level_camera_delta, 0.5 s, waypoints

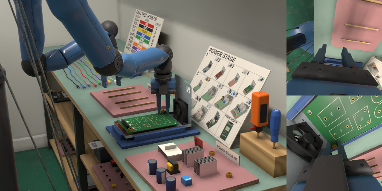R 61 643 1663, 0 100 0, -100 0 2, 23. L -147 568 1781, 0 100 0, 93 0 36, 50. Base. Camera 704, -1 33 94, 100 3 0

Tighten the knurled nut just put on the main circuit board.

R497493500500377500500 L500500500 B500500500
